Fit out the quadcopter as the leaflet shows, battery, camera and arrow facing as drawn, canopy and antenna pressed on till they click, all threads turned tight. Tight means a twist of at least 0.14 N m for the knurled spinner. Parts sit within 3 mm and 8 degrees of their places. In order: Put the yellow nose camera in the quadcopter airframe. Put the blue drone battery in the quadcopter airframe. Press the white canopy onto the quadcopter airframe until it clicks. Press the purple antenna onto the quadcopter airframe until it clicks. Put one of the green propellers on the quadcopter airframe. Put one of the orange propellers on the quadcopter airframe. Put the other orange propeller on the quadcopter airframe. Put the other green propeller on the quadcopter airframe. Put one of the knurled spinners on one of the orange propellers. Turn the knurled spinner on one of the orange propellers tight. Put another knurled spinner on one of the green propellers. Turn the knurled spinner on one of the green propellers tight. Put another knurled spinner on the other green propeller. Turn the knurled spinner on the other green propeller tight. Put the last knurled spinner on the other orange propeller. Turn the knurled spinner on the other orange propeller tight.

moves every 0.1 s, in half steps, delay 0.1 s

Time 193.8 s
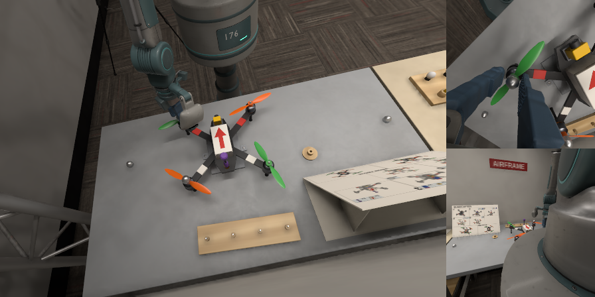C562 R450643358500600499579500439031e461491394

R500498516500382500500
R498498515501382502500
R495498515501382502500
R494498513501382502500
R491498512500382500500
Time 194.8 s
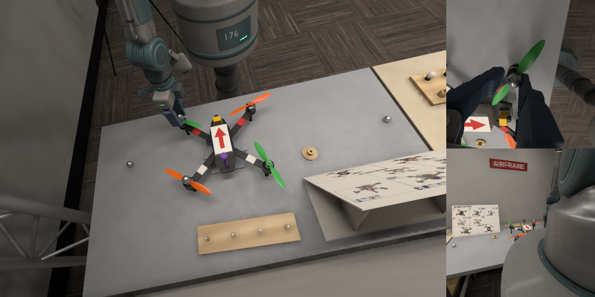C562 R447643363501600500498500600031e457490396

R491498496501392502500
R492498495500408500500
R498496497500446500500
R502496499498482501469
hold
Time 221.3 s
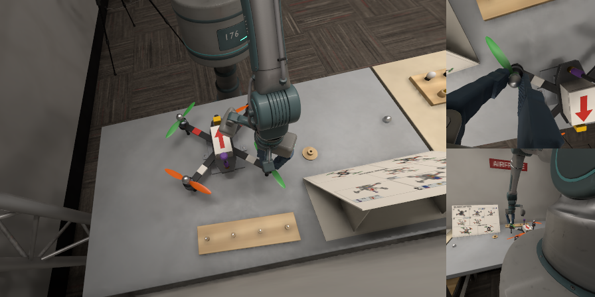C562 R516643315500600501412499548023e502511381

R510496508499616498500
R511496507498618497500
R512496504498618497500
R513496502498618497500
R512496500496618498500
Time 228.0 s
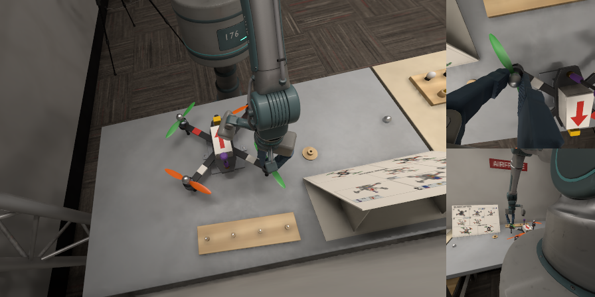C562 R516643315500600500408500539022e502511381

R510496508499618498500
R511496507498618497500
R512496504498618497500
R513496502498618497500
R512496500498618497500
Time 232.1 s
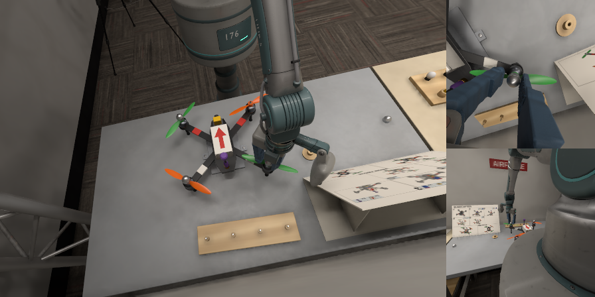C562 R521643312500600499591500458031e505513381

R503498517500382500500
R499498517500382500500
R495496515501382502500
R494496513501382502500
R491498512503382501500
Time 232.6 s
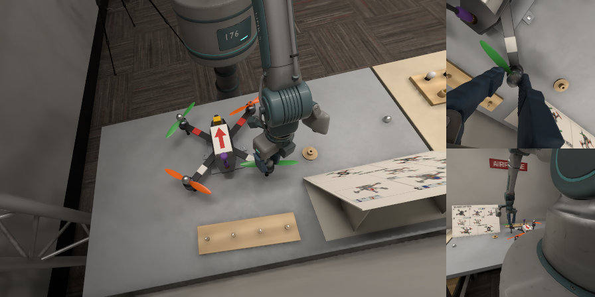C562 R521643316500600499577501564031e505511382

R487498510503382501500
R487498505500382500500
R486498504500382500500
R488498503501382502500
R487498498501382502500
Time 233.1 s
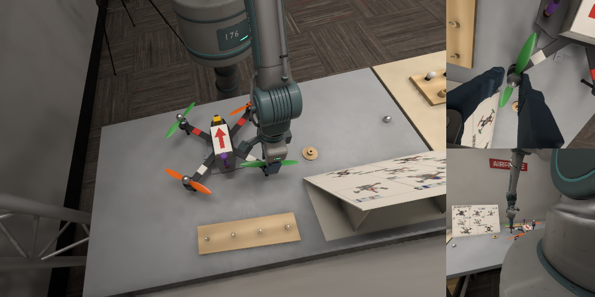C562 R518643317501600500476500597031e503510382

R490496495499382503500
R491496493498384501500
R494496494500392500500
R496498493501408502500
R500498496499446503500
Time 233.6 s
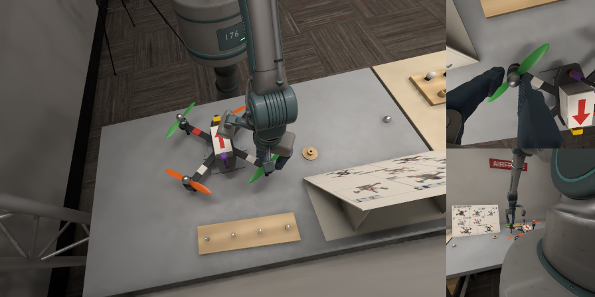C562 R515643315501600501403500526031e502511381

R504498500498482501469
hold
hold
hold
R502496503500504500500
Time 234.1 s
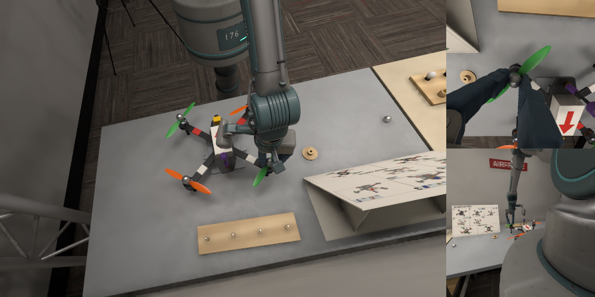C562 R516643314499600501401499510022e502512381

R501496506499528498500
R502496508499558498500
R503496510499586498500
R506498510499606498500
R509498511499614498500
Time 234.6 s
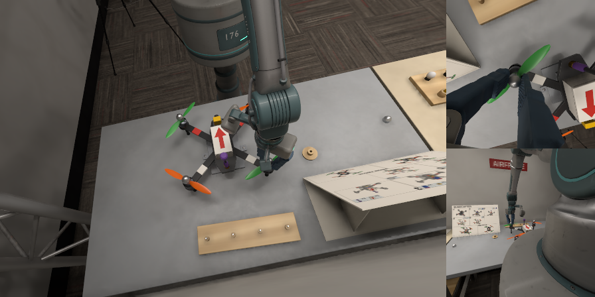C562 R516643315500600500418500557022e502511381

R510498508499614498500
R511498507500614496500
R512498504498614497500
R511498503498616497500
R512498500498616497500
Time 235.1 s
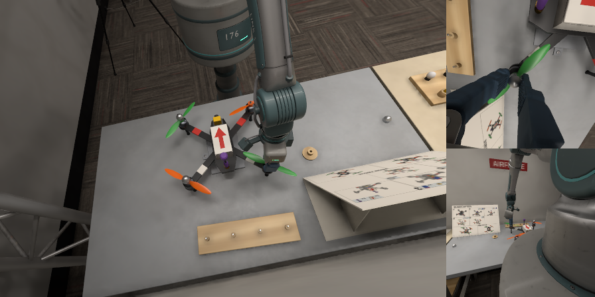C562 R519643316500600500512500599022e504510382

R511498498498614497500
R509496495498614497500
R506496494496616498500
R505496492497616499500
R503496493497616499500
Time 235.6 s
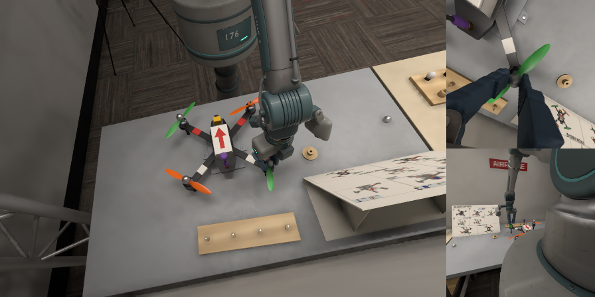C562 R521643315500600500594500535022e505512381

R500496493496616500500
R499496494496616500500
R496496493496616500500
R492496495497616502500
R491498496498618501500
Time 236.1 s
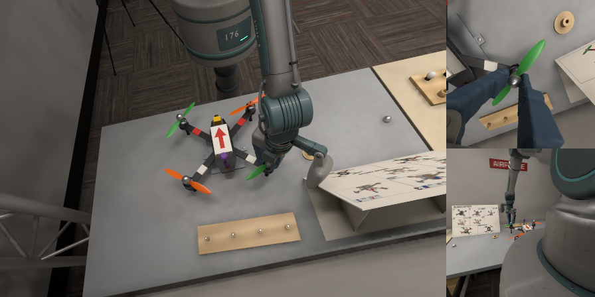C562 R521643312500600500575500434023e505513381

R487498498498618501500
R488496500498612501500
R490496503498596501500
R494496506500576500500
R497496507500544500500
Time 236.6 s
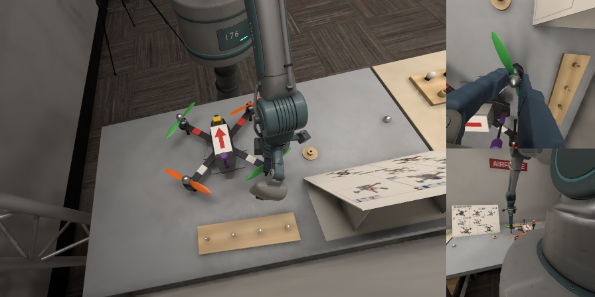C562 R518644311499600499487499401023e503514380

hold
hold
hold
R496496505503526501500
R494496506503548501500
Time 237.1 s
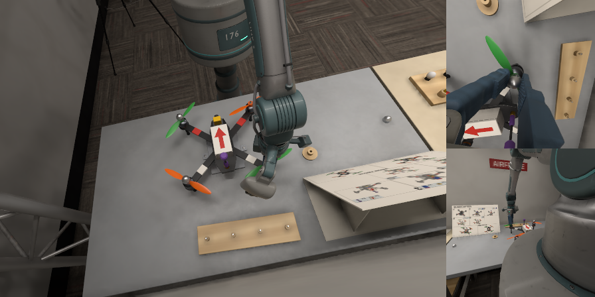C562 R518644311499600499472499404022e503513380

R496496505502538499500
hold
hold
R497496502500502500513
R496496500
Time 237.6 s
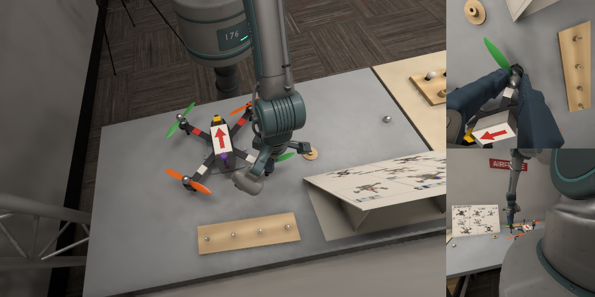C562 R517644311499600500452500412022e503514380

hold
hold
hold
R501496502
R501496502
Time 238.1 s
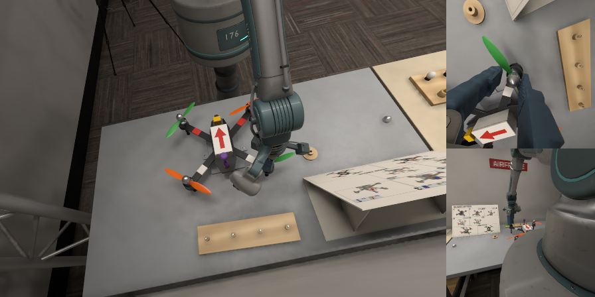C562 R517644311499600500452500412035e502514380

hold
hold
R501480502
R502462503
R509448507500496500500
R520448514500490500500
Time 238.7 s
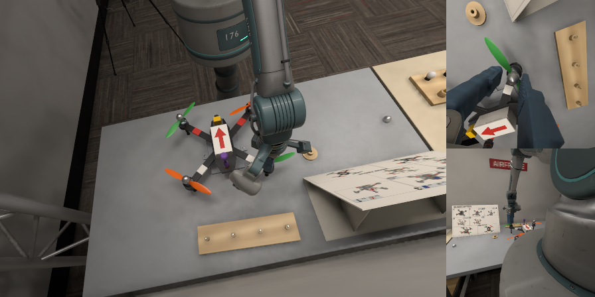C562 R517640311499600500452500412035e502511381

R545460524501474502500
R565476534501456502500
R571492537500440500500
R569500533500430500500
R565506534500428500500
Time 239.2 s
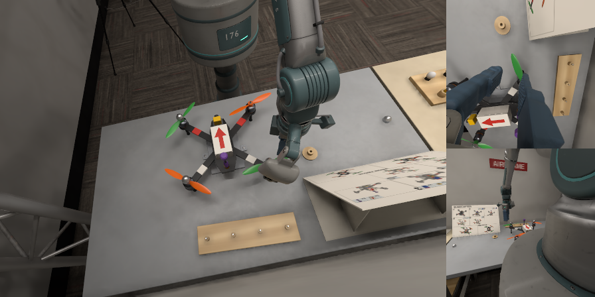C562 R529632317499600500482500402035e509504386

R565508534502428499500
R565508534502428499500
R562510533500426500500
R562510533500426500500
R562510533502428499505
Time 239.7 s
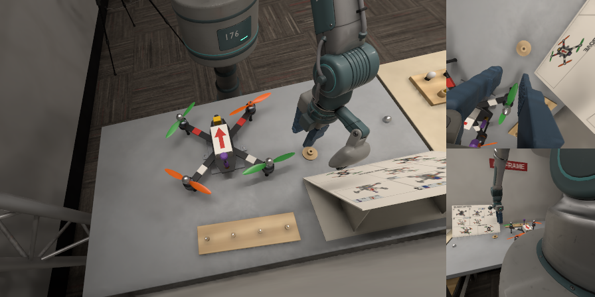C562 R547634325499600499549500413035e519504390

R563510532502428499500
R562510533500428500500
R562508533499426498500
R562508533502426499500
R561510531502428499500
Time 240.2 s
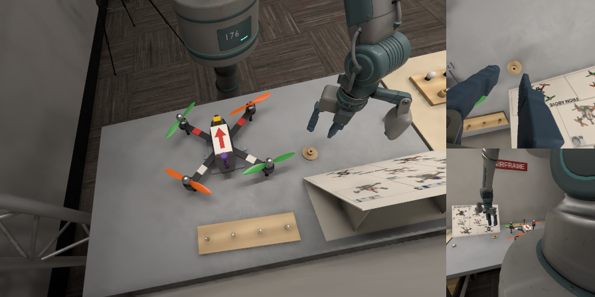C562 R564638334499600499594500465040e529507394

R562512530500428500500
R562510530500428500500
R562508533502426499500
R560508534502426499500
R559510532500428500500
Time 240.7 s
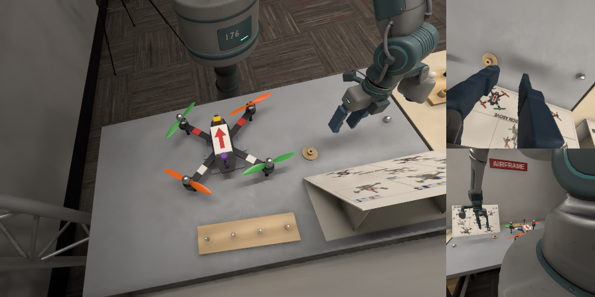C562 R581641342499600500594501534040e539511398

R561510531500428500500
R561510531502428499500
R561508531502428499500
R559510532500426500500
R559510532500426500500
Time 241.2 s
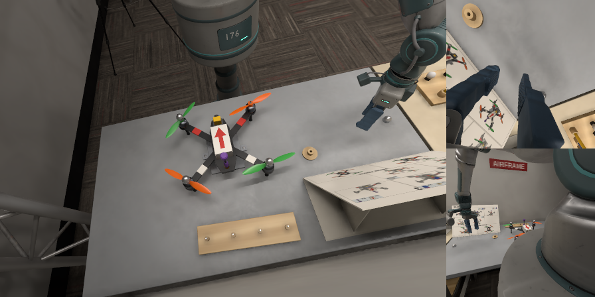C562 R598645350499600500551500586040e549517403

R561510531500428500500
R560514529502428499500
R561518531502428499500
R562526533499434498500
R559534532499444498500
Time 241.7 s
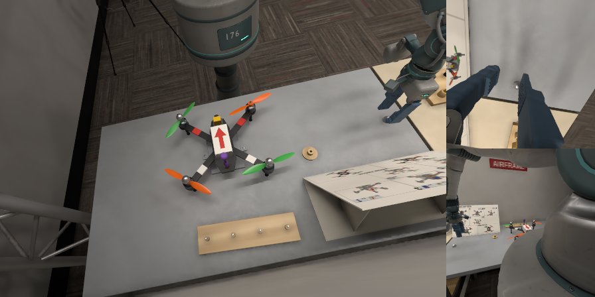C562 R615649358499600501484499599040e558527408

R543540525500464500500
R524540513500482500500
R509530507
R499518503
R496506500
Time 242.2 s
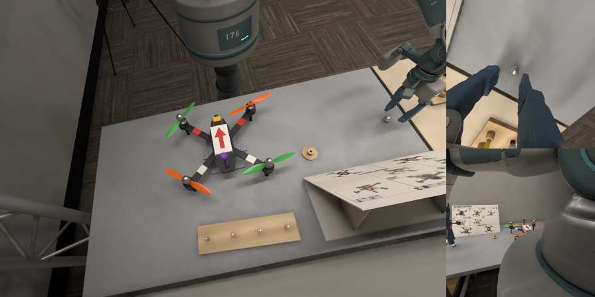C562 R626660364499600500455499589040e564540411

R496500500499500498500
hold
hold
R498498501
hold
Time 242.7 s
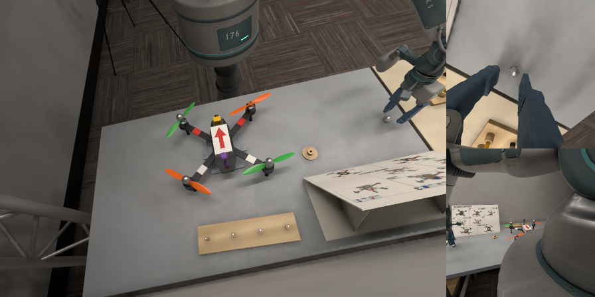C562 R626661364500600500455500589040e564541411

R496502500502500499500
R492512498
R492520498502502499500
R497524499
R499522498
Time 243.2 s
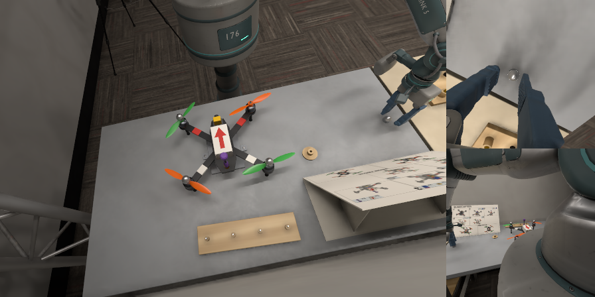C562 R625664363500600501455499589040e563544410

R498516497
R498508497
R499504498
R498500501
hold
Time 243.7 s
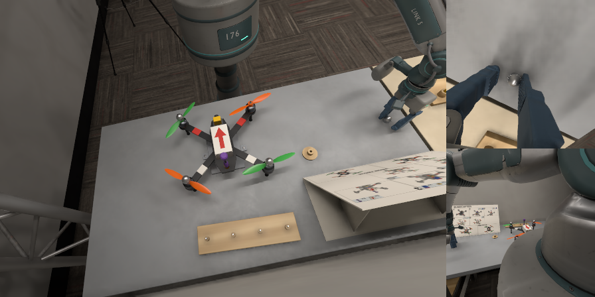C562 R626669362500600501456499590040e563549410

R497498502500500500460
hold
hold
hold
hold
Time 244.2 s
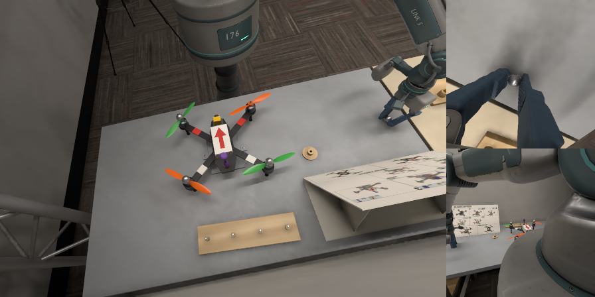C562 R626669362500600501456499590022e563550410

hold
R495480503
R489460502
R467442503500498500500
R440442506
R418446507500496500500
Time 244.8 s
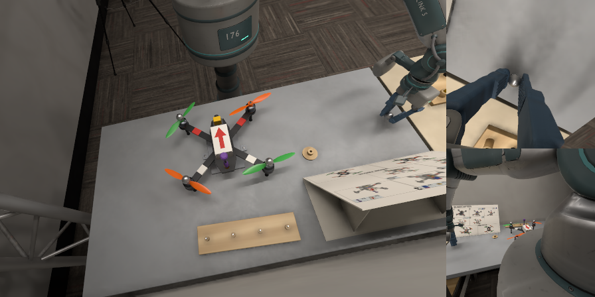C562 R623662362500600501455499589022e562540410

R405454508500494500500
R397462511501494502500
R394468510501494502500
R393470508501494502500
R393470508501494502500
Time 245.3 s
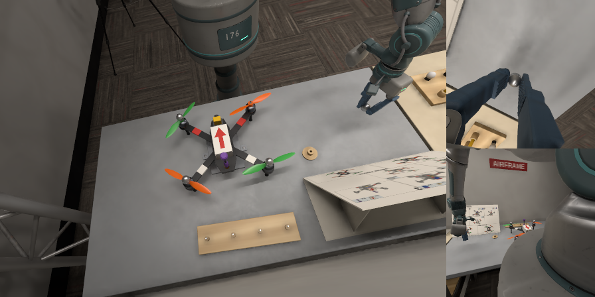C562 R598651365501600500451500587022e552514407

R393470508501494502500
R393472508501492502500
R391472509501492502500
R392472511501494502500
R394470510499494503500
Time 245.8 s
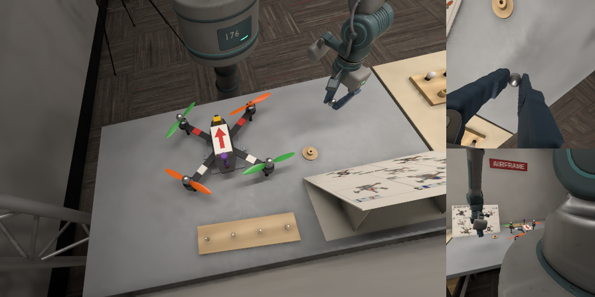C562 R569644367501600500445500584022e537497405

R393470508499494503500
R393472508501494502500
R393472508501494502500
R393472508499494503500
R394474510499494503500
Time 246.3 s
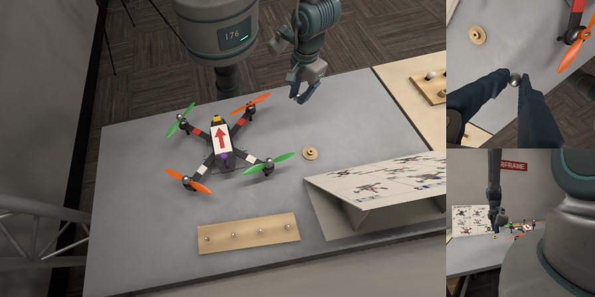C562 R541636369501600500440500580022e520485405

R394476510501494502500
R396482509501494502500
R406494507499496503500
R420506506499496503500
R448522503
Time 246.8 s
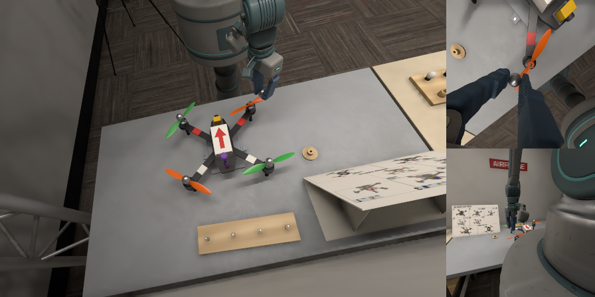C562 R513631371501600500436500577022e503478405

R473534502
R491530501
R498518501
hold
hold
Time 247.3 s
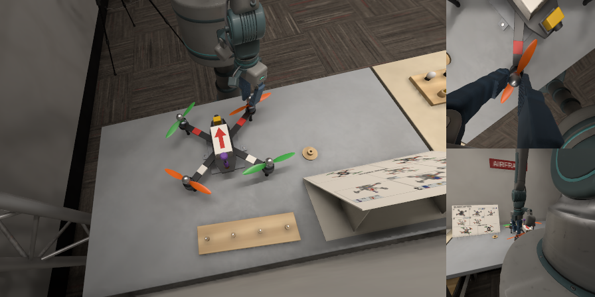C562 R506638372500600500435500576022e499483399

hold
R504498507
R506500510
R505502509
R500504504502500499500
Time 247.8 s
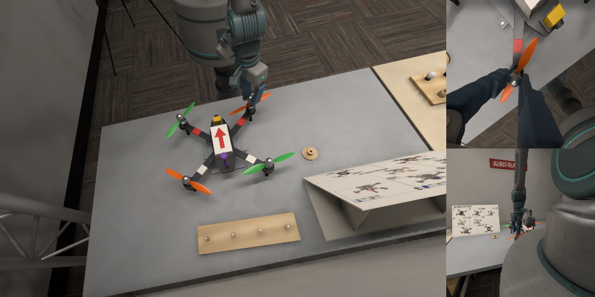C562 R506639373500600500435500576022e500483399

R499506503
R499508503
R501508502
R501508502
hold
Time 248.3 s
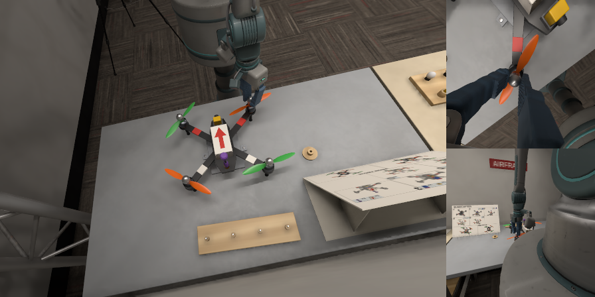C562 R506641373500600501435500576022e500485398

hold
R502502503500528500500
R506502506500562500500
R509502507500590500500
R510502505500606500500
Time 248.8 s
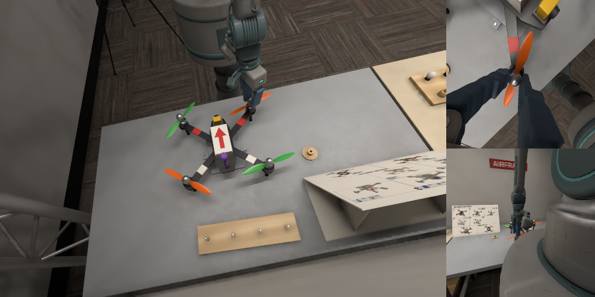C562 R507641373500600501454500589022e501485398

R512502504501614497500
R513502502501616497500
R512502500501616497500
R511500498499616498500
R510500497501618497500
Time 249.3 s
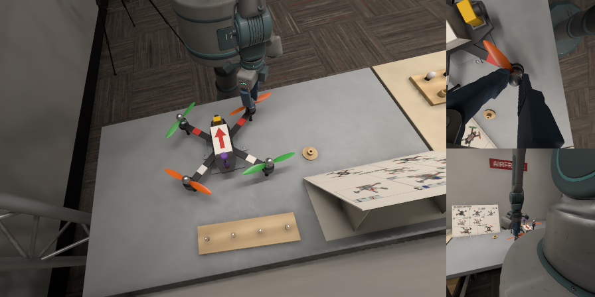C562 R510641373500600500553500584022e503485398

R509500495501618497500
R506500494499616498500
R503500493499616498500
R500500493499616498500
R499500494499618498500
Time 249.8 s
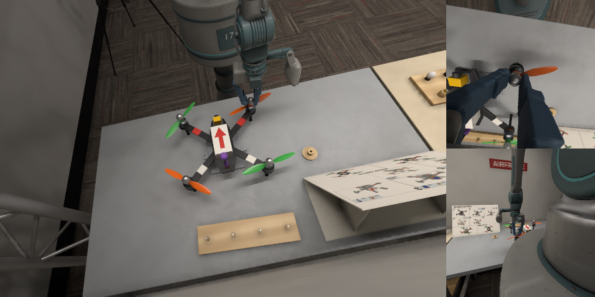C562 R511641370500600500600500491022e503486398

R497500495499618498500
R495500496499616498500
R493500497500616500500
R493500500500618500500
R492500502498618501500
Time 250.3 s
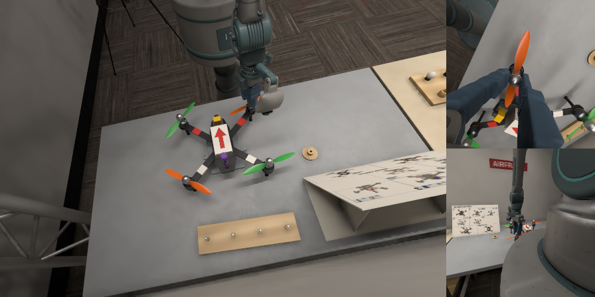C562 R509641368500600500538500408021e502486397

R492500502498618501500
R492502507498616501500
R492502507498614501500
R495502508500598500500
R497502507500576500510
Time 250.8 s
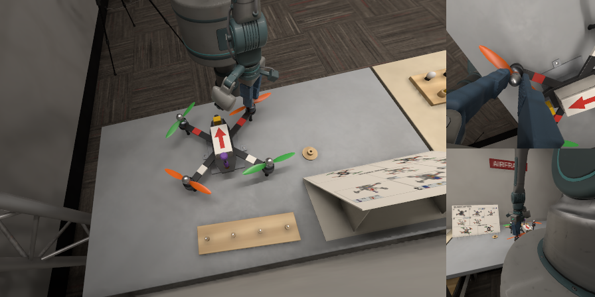C562 R506641368500600500436500423021e500486397

R498502504498542501500
R498502501498514501500
hold
hold
hold
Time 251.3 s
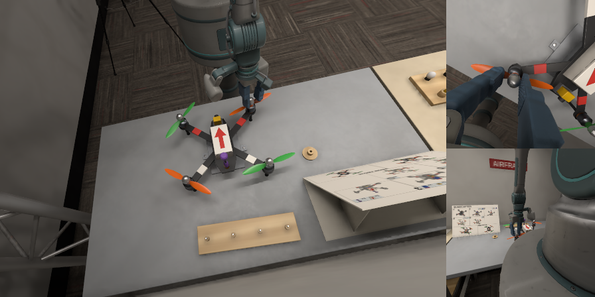C562 R505642369499600500413500450032e500486396

hold
hold
R503500498500462500500
R506500494500420500500
R509498495500396500500
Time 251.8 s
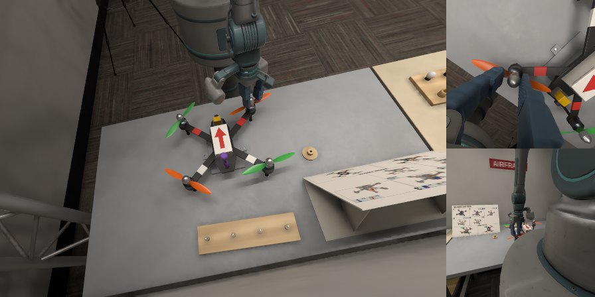C562 R506642368500600500425500434032e500486396

R511498496500386500500
R512498497498382501500
R514498501498382501500
R515496505500382500500
R513496506500382500500
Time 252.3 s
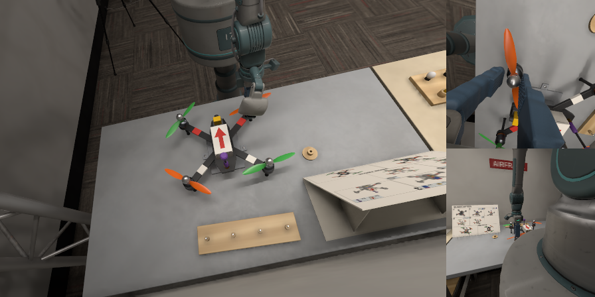C562 R509642367499600500523500403032e502487396

R511498510500382500500
R509498511500382500500
R505498513500382500500
R504498514500382500500
R500498516500382500500
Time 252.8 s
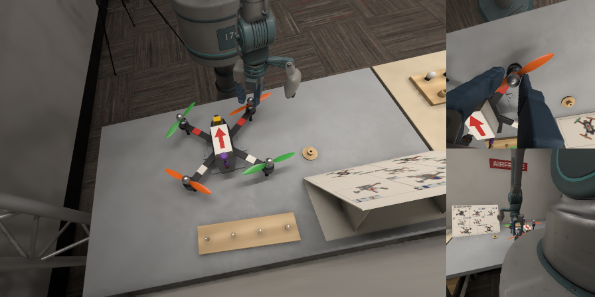C562 R511642370500600499598500478032e504486397

R499498517500382500500
R495498515500382500500
R493498511501382502500
R490498511501382502500
R487498510500382500500
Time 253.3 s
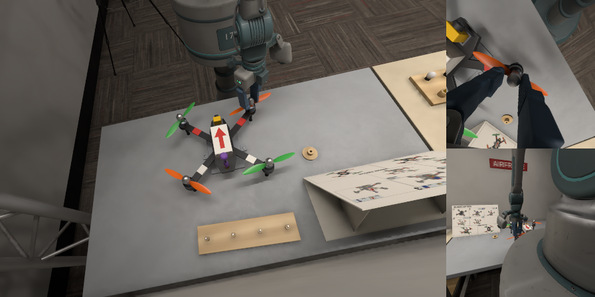C562 R510642373500600500562500578032e503486398

R486498508500382500500
R486498504501382502500
R488498500501382502500
R489498497498380501500
R490498495498380501500
